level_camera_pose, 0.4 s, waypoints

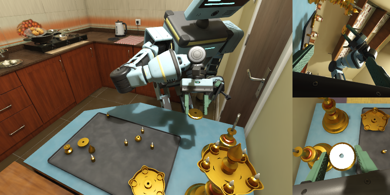R 181 358 432, -4 77 -63, -100 1 7, 56. L 360 456 697, -56 -21 -80, 25 -96 8, 110. Base. Camera 578, -1 56 83, 100 1 0
R545589358496577437400501507056 L590614424444479420525404508110 B500500500

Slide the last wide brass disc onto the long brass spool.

R570574347518577438404501474046
